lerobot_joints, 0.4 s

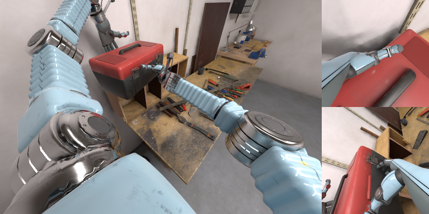R joints 86 -15 -71 52 21 -15 166, 437 502 432, -39 92 10, 84 40 -36, 108, tips 16 22 126, 28 183 112, 2 195 113, -14 184 111, -40 174 81. L joints 37 95 -6 47 84 -99 66, 396 659 479, 35 -70 -63, -13 -70 71, 97, tips 110 -75 71, 35 -184 112, 7 -193 116, -15 -186 109, -44 -179 71. Torso joints 574. Camera 73 57 685, 51 49 -71, 70 -72 0
{"right_j1.pos": 86.0, "right_j2.pos": -14.5, "right_j3.pos": -71.0, "right_j4.pos": 51.5, "right_j5.pos": 20.6, "right_j6.pos": -15.4, "right_j7.pos": 165.7, "right_grip.pos": 100, "right_thumb_x.pos": 16.3, "right_thumb_y.pos": 22.5, "right_thumb_z.pos": 126.2, "right_index_x.pos": 27.6, "right_index_y.pos": 183.3, "right_index_z.pos": 111.8, "right_middle_x.pos": 2.2, "right_middle_y.pos": 195.2, "right_middle_z.pos": 113.3, "right_ring_x.pos": -14.5, "right_ring_y.pos": 183.7, "right_ring_z.pos": 110.9, "right_little_x.pos": -40.3, "right_little_y.pos": 173.7, "right_little_z.pos": 80.6, "left_j1.pos": 37.4, "left_j2.pos": 94.7, "left_j3.pos": -5.9, "left_j4.pos": 47.3, "left_j5.pos": 83.8, "left_j6.pos": -98.6, "left_j7.pos": 65.8, "left_grip.pos": 90, "left_thumb_x.pos": 109.9, "left_thumb_y.pos": -74.6, "left_thumb_z.pos": 70.6, "left_index_x.pos": 35.1, "left_index_y.pos": -183.9, "left_index_z.pos": 112.3, "left_middle_x.pos": 6.9, "left_middle_y.pos": -192.9, "left_middle_z.pos": 116.2, "left_ring_x.pos": -14.8, "left_ring_y.pos": -186.1, "left_ring_z.pos": 109.2, "left_little_x.pos": -43.8, "left_little_y.pos": -178.6, "left_little_z.pos": 71.4, "t1.pos": 573.9}

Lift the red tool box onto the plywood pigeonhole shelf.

{"right_j1.pos": 86.0, "right_j2.pos": -14.4, "right_j3.pos": -70.9, "right_j4.pos": 51.6, "right_j5.pos": 20.7, "right_j6.pos": -15.5, "right_j7.pos": 165.3, "right_grip.pos": 100, "right_thumb_x.pos": 16.1, "right_thumb_y.pos": 22.8, "right_thumb_z.pos": 126.3, "right_index_x.pos": 27.7, "right_index_y.pos": 183.3, "right_index_z.pos": 112.1, "right_middle_x.pos": 12.2, "right_middle_y.pos": 183.6, "right_middle_z.pos": 123.8, "right_ring_x.pos": -14.4, "right_ring_y.pos": 183.8, "right_ring_z.pos": 110.9, "right_little_x.pos": -40.3, "right_little_y.pos": 173.7, "right_little_z.pos": 80.6, "left_j1.pos": 37.7, "left_j2.pos": 94.6, "left_j3.pos": -6.1, "left_j4.pos": 47.2, "left_j5.pos": 83.7, "left_j6.pos": -98.6, "left_j7.pos": 65.8, "left_grip.pos": 86, "left_thumb_x.pos": 110.0, "left_thumb_y.pos": -73.5, "left_thumb_z.pos": 70.2, "left_index_x.pos": 36.9, "left_index_y.pos": -175.9, "left_index_z.pos": 119.3, "left_middle_x.pos": 6.6, "left_middle_y.pos": -192.6, "left_middle_z.pos": 116.7, "left_ring_x.pos": -15.3, "left_ring_y.pos": -185.8, "left_ring_z.pos": 109.7, "left_little_x.pos": -43.8, "left_little_y.pos": -178.8, "left_little_z.pos": 72.1, "t1.pos": 573.9}
